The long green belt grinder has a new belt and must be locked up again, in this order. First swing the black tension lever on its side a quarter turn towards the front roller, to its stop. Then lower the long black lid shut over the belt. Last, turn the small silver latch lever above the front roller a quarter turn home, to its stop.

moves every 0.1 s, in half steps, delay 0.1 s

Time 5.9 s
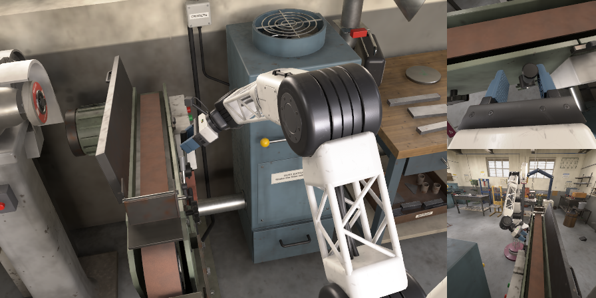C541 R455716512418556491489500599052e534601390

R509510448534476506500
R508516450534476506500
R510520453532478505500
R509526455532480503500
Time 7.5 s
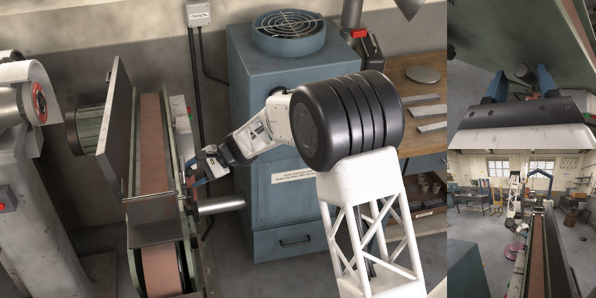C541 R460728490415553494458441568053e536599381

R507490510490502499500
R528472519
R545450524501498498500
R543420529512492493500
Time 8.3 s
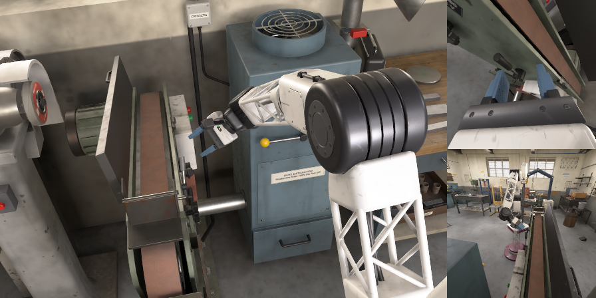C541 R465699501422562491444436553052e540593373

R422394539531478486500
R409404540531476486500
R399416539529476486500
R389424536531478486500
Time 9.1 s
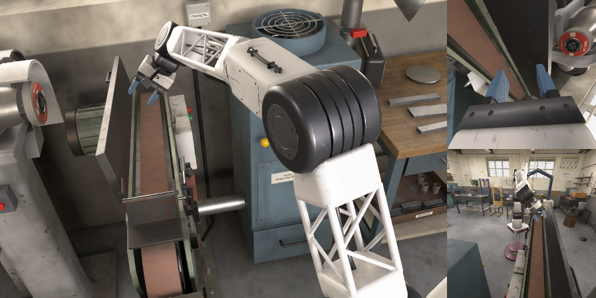C541 R425669514437578497422438505052e526595378

R417488498509494497500
R453500497
hold
R500500500
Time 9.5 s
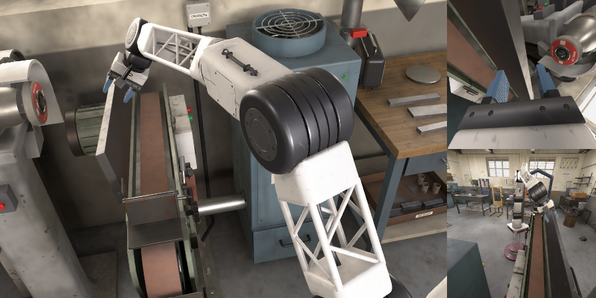C541 R411667515440580500420440498052e519598382

R500500500
hold
R494508498
R485520494
R482530491
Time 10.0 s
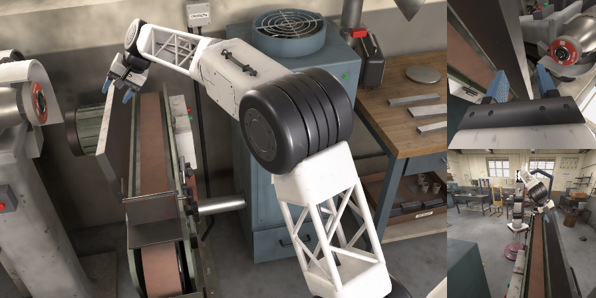C541 R409668514439580500420439498052e518598382

R484534491
R490530493502500501500
R495524494
R506514495
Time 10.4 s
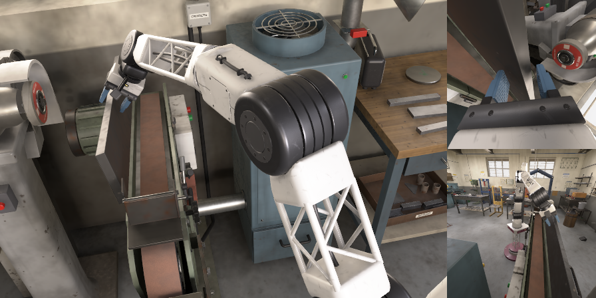C541 R407674512439579501421439498052e517599382

R516510501499500504500
R528502504497502512500
R538502507497504518500
R541500508496504522500
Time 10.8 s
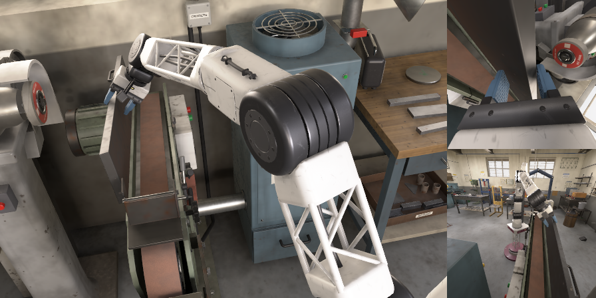C541 R411675513435576500424435499052e518599382

R539496509495504524500
R541496510496504522500
R544500507499504518500
R550512506499504512500
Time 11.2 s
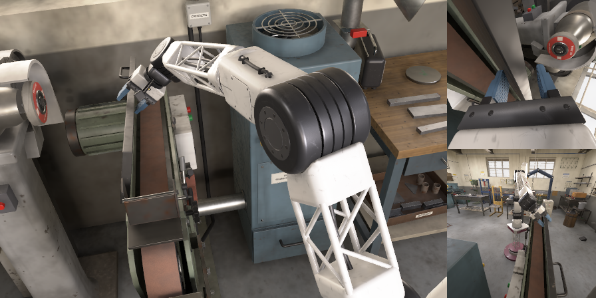C541 R421675515423564500436423503052e525597380

R553522505498502508500
R553532503
R550538500500500500500
R544546498501500498500
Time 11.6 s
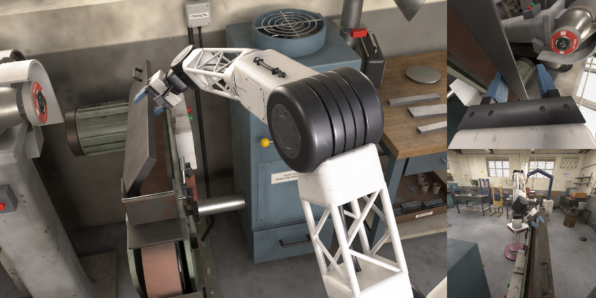C541 R432682515421562501438421504053e529597380

R542552498501500496500
R537556494499498496500
R533558493500498494500
R527554493
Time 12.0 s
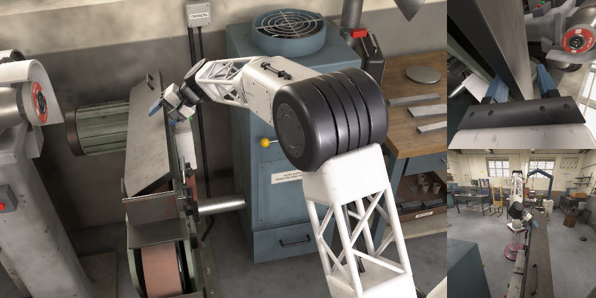C541 R440694514423564500436423504053e530598381

R523548494
R518538495
R514528496
R509516498
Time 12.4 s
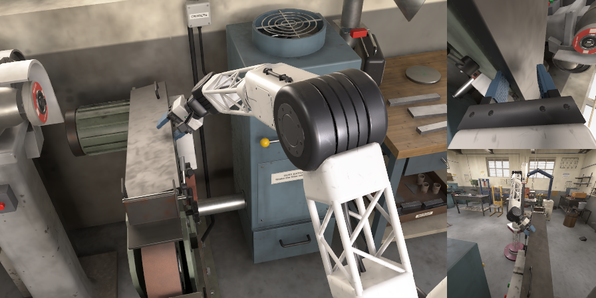C541 R443703513424564500436424503053e531599383

R504510499
R504504499
R502502499
R502502499
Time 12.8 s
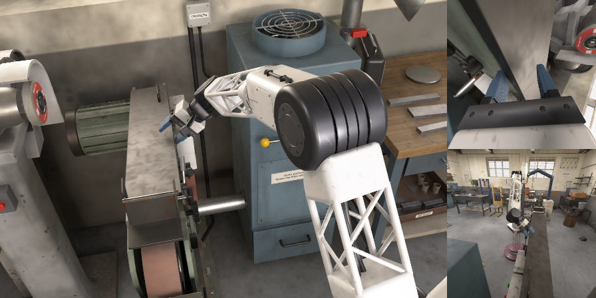C541 R444705513424565500435424503053e531600383

R502502501
R504502501
R506502500
R506502500
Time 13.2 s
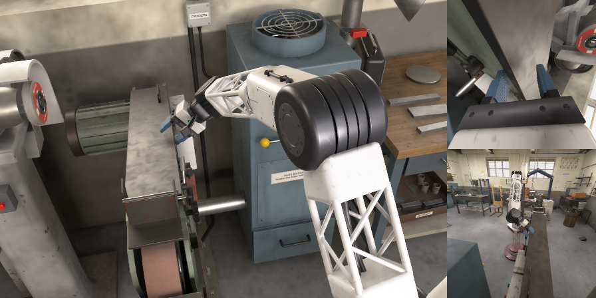C541 R445705513424565500435424503052e531600383

hold
hold
R500502500
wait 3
Re502508494
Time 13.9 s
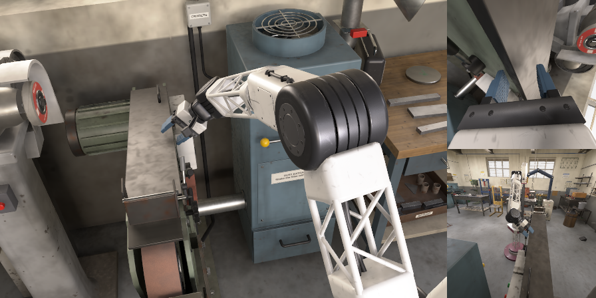C541 R446705513424565500435424504052e531600383

Re503516490
hold
Re503518490
Re503524488
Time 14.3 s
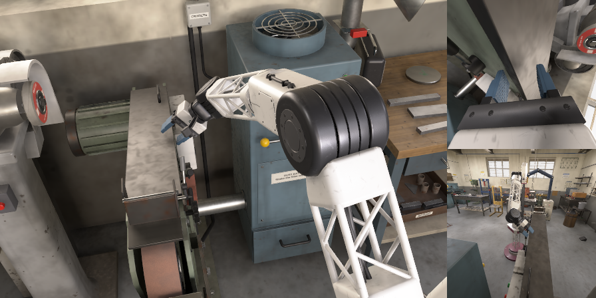C541 R445705513424565500435424503052e532602382

Re504524487
Re503522488
Re503524488
Re503526488
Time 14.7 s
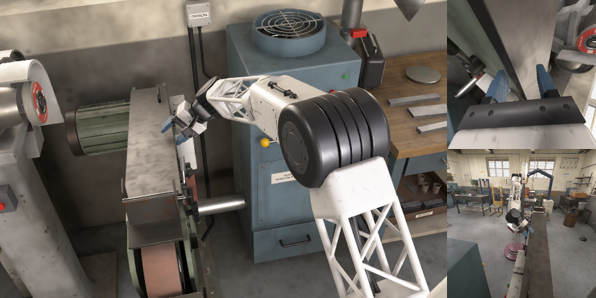C541 R445705513424565500435424504052e532607380

Re504526487
Re504526487
Re503528488
Re504530487
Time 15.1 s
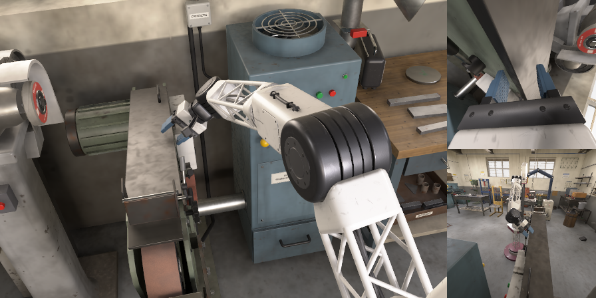C541 R446705513424565500435424504052e533612378

Re504530487
Re504530487
Re504532487
Re504534487
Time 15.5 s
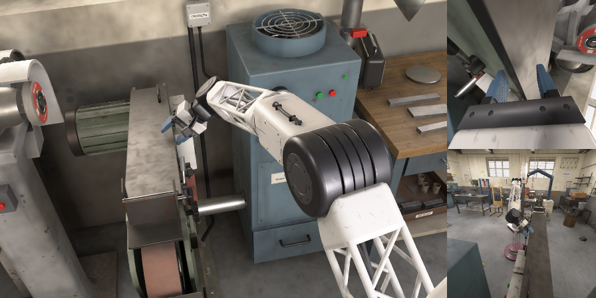C541 R446705513424565500435424504052e534620375

R502496501e506532487
R510474495496504501500e510510480
R519446485487510500500e516494467
R525420466473524500500e522474448
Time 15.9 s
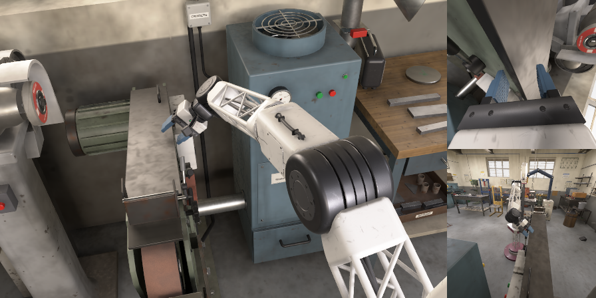C541 R447702512424565500436424507052e536623371

R526414447454538499500e526460435
R522412431444546500500
R519416422441548501500
R519422416441548501500
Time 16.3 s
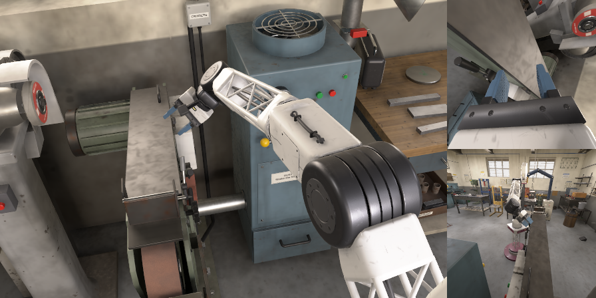C541 R452684501424564500443433547052e542614355

R518426411441548501500
R516430409439548501500
R516434405439548501500
R514440402442548500500
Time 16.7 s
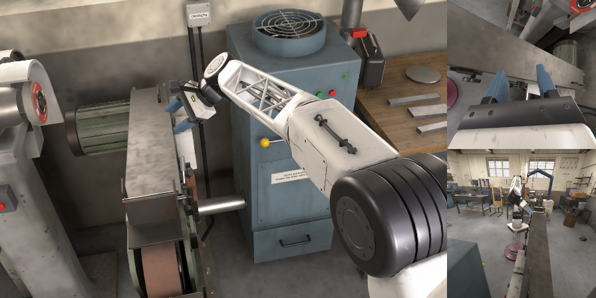C541 R455669482423563500468461587052e548605336

R515448400444546500500
R514466408454536501500
R512482422468524501500
R507494454
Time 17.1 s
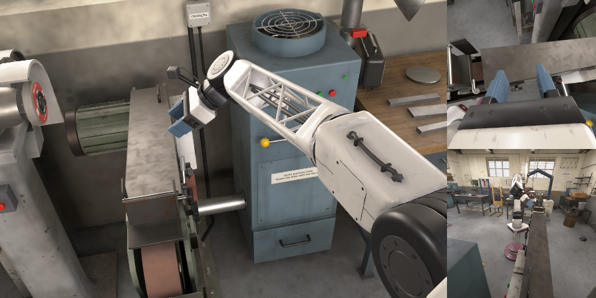C541 R458660463422563500496495600052e555601318

R503498482496502499500
R501502498498500499500
hold
hold
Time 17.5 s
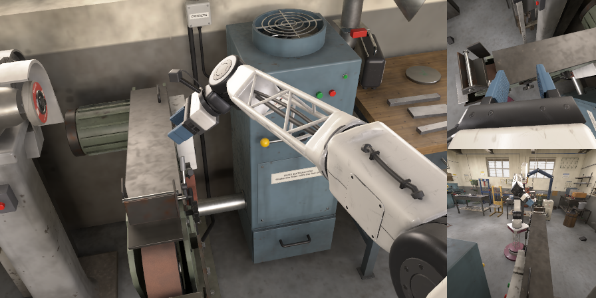C541 R459659459422563500499500600052e556600316

Re500514500
Re501524498
Re501530496
Re501530496
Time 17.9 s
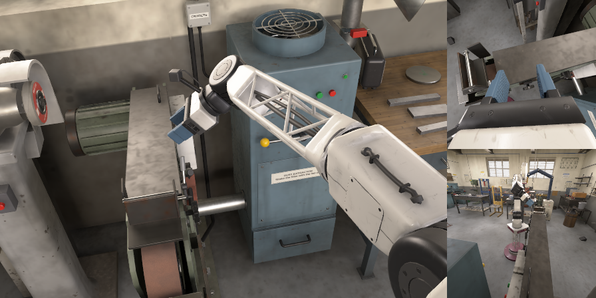C541 R459659459422563500499500600052e556604316

Re502532494
Re501534496
Re501534496
Re501534496
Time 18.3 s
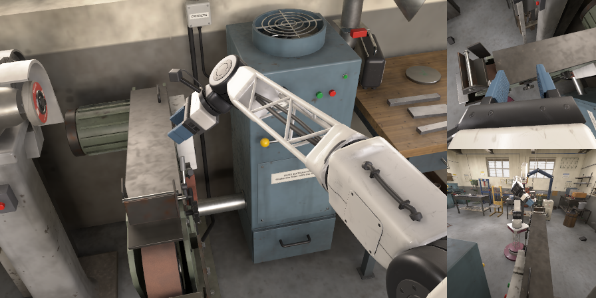C541 R459659459422563500499500600052e557609315

Re501534496
Re501536496
Re501536496
R505502476496504499500
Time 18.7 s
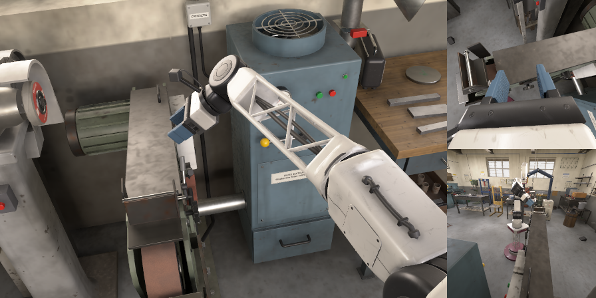C541 R459659459422563500499500600052e557617314

R512504445487510500500e522514448
R517512430484512499500e527512435
R515522434485512500500e526524439
R510532447489510501500e522524452
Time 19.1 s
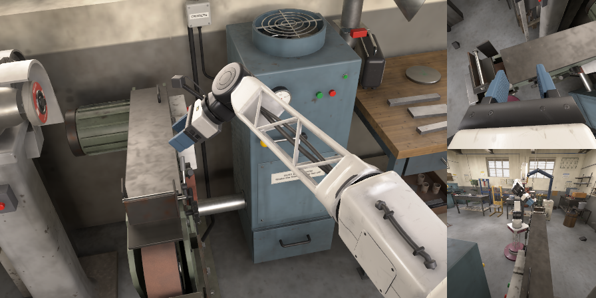C541 R461661450422563500505507600052e560621306

R504542464494504500500e515520471
R500546477
R498534479
R497512476502498501500
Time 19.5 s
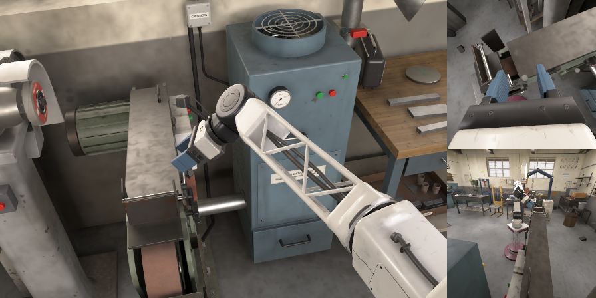C541 R462670441422563499509512599052e564625298

R499500475506496500500
R502496473512492501500
R505494468520486502500
R507496462524484503500
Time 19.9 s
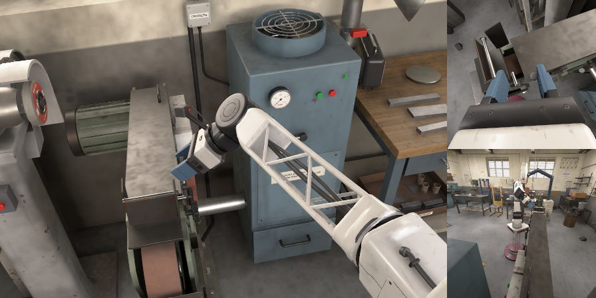C541 R462670436422563500506507600052e566626294

R507498460526482504500
R509502461526482504500
R509508463526482504500e519530464
R509512469527482502500e516532467
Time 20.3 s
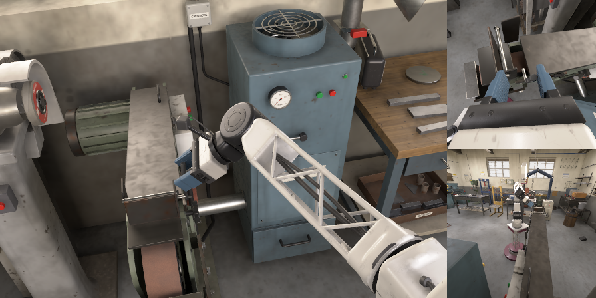C541 R464670428420560502492486599052e571632284

R508516473527482502500
R507518477525484501500
R506520481522486502500
R502520486520486502500
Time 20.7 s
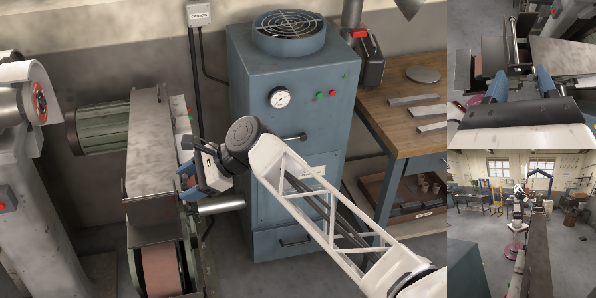C541 R466672422419558504481468593052e574637279

R501518490516488501500
R500516492512492501500e504494495
R500512494508494500500e503484497
R499510496504496499500e500484500
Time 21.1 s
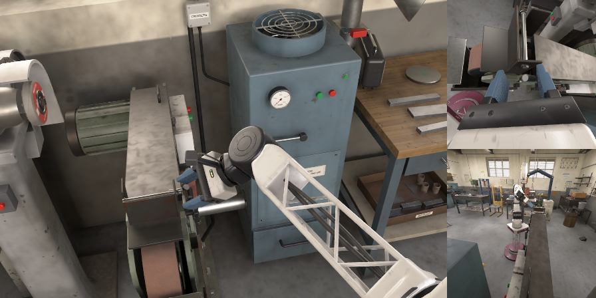C541 R466675420418557505476457587054e575637277

hold
R499508498498498499500
hold
hold
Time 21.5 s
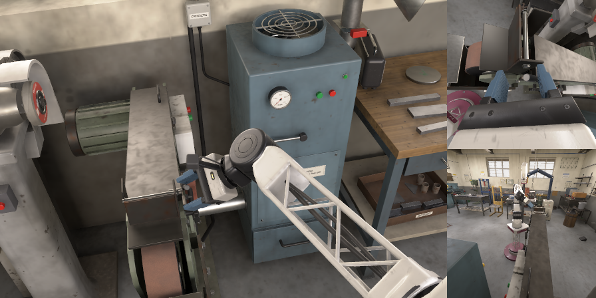C541 R466676420417556506475454585053e575637277

R498496506490502497500
R500480515484506497540
R502454513
R503432505
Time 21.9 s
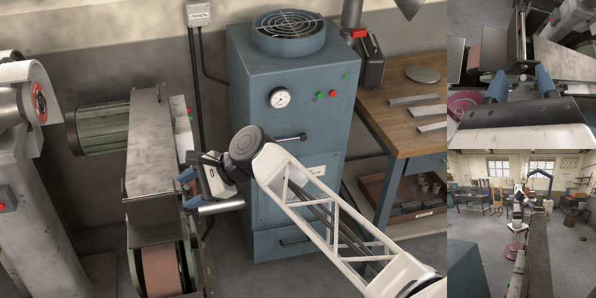C541 R466673422418557504477460589052e574634279

R502410499e501482496
R502400499e501482496
R503392497e501480498
R501396498e499478502
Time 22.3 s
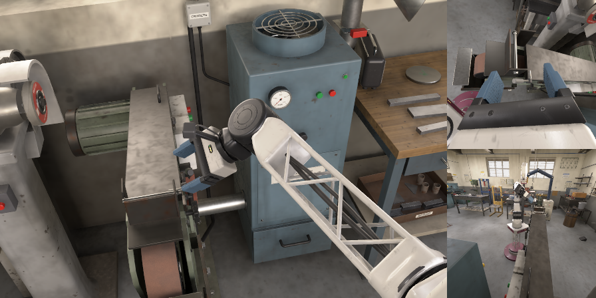C541 R467654422418557504477461589089e574630278

R499408498e499480504
R498424499e499482504
R500456500
hold
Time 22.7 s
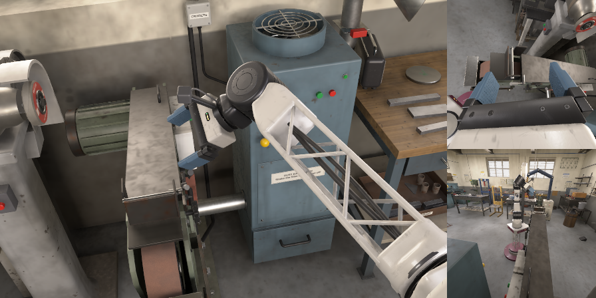C541 R467637422418558504476461589094e574626279

hold
hold
hold
hold
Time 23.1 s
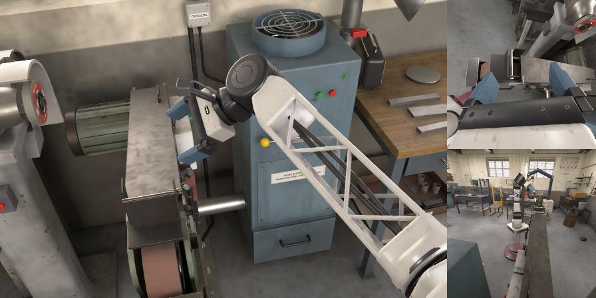C541 R467636422418557504477461589094e574626279

hold
hold
hold
hold
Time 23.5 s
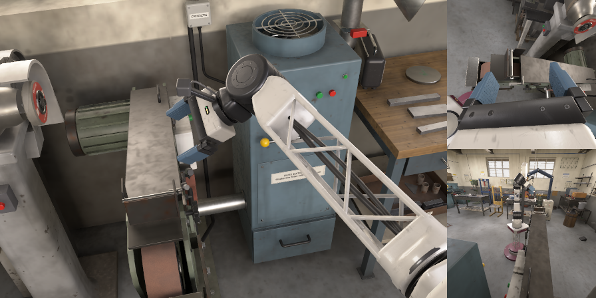C541 R467636422418557504477461589094e574626279

hold
hold
hold
hold
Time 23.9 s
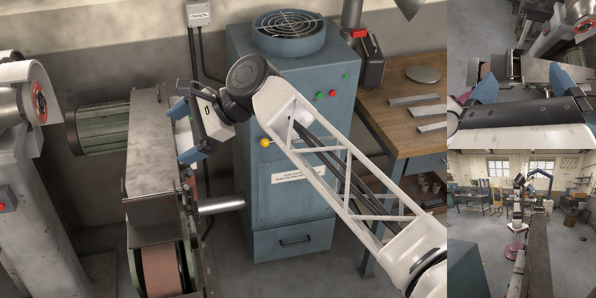C541 R467636422418557504477461589094e574626279

done
